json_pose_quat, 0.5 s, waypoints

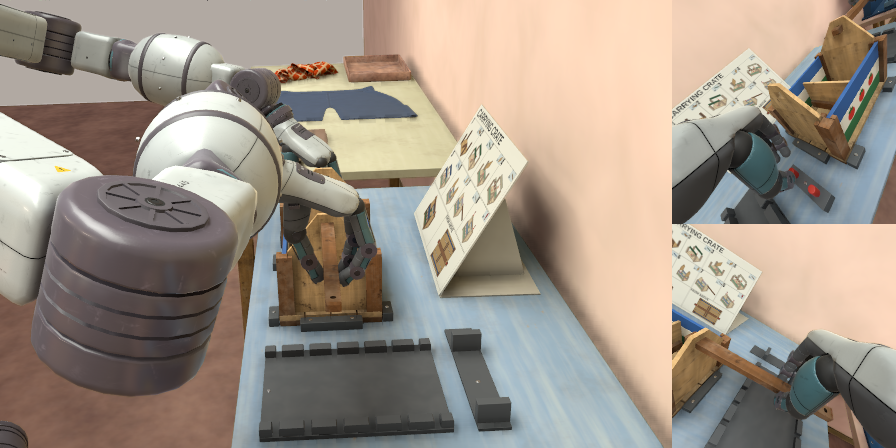R 618 -159 174, 8 3 -100, 96 -26 7, 15, tips 22 40 153, 30 74 155, 6 75 154. L 721 301 85, 5 -4 -100, -71 71 -6, 24, tips 22 -36 153, 30 -80 154, 6 -80 155. Base. Camera 353 -1053 623, 27 88 -38, 95 -30 -3
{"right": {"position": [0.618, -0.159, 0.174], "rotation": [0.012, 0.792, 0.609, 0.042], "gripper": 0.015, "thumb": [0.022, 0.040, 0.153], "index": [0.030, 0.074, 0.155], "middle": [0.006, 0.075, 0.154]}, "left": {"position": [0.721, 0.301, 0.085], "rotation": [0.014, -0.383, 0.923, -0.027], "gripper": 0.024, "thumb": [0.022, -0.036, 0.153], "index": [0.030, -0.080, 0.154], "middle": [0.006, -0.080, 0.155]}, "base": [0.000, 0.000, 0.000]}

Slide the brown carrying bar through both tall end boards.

{"right": {"position": [0.635, -0.095, 0.173], "rotation": [0.014, 0.793, 0.608, 0.041], "gripper": 0.000, "thumb": [0.024, 0.056, 0.148], "index": [0.030, 0.064, 0.152], "middle": [0.006, 0.070, 0.152]}, "left": {"position": [0.721, 0.302, 0.084], "rotation": [0.014, -0.383, 0.923, -0.028], "gripper": 0.025, "thumb": [0.022, -0.035, 0.153], "index": [0.030, -0.081, 0.154]}}
